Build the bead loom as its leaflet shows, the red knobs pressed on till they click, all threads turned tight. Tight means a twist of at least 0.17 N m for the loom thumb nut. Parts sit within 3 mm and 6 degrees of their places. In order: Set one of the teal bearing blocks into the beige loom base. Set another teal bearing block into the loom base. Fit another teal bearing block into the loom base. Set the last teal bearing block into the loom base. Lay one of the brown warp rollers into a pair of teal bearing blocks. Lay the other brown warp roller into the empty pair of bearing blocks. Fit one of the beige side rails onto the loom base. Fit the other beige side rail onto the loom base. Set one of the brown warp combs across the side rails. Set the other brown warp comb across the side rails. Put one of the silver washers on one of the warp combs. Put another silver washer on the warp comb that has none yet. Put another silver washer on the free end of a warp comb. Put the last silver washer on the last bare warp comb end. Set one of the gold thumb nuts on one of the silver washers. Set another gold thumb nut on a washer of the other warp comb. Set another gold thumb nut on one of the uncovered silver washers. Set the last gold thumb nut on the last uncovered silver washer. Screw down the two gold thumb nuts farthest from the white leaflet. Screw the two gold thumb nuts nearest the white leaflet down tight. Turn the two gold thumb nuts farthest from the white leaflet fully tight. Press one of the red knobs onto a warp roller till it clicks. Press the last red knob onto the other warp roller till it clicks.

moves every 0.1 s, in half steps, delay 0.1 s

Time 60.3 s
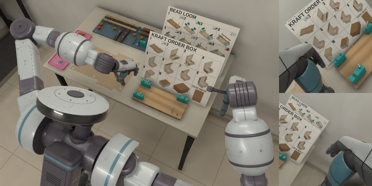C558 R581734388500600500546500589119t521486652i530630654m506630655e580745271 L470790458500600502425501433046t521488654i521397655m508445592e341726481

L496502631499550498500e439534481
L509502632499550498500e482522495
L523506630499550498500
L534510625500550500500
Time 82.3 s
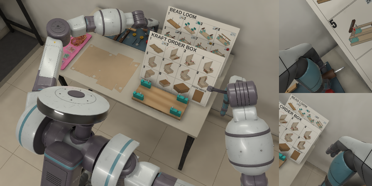C558 R582734388500600500546500589119t521486652i530630654m506630655e580745271 L504809552499600501443500418008t521462653i524422654m509446590e383732488

L500476500500502500500t502487497m500500496
L500450500500508500500m500500496
L495426498500512500500m500500496e482470495
L478418495500520500500m500500496e465470496
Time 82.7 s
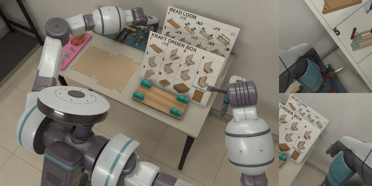C558 R582734388500600500546500589119t521486652i530630654m506630655e580745271 L504803552499600501441500420007t521462653i524423654m509446585e383731488

L456426489500526500500e443474495
L422454482500532500500m500500497e406492496
L395476472498534501500e380506492
L380494462497534499500m500499498e364516486
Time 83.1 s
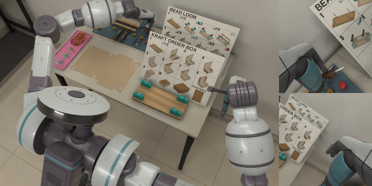C558 R582734387500600500546500589119t521486652i530630654m506630655e580745271 L496790550499600502429500430007t521462653i524423654m509446581e371726487

L376500453497534499500e364522480
L382500441498534501500e370524473
L391498428498534501500e378522467
L403504412496534502500e390522464
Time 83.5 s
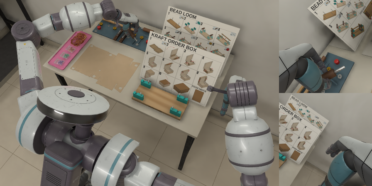C558 R581734388500600500546500589119t521486652i530630654m506630655e580745271 L469789539499600502413500451008t521462653i524423654m509445579e343729483

L417502399496534502500e401516461
L439504385496534502500e421514465
L462504377496536502500e439512471
L488500372496536502500e463506481
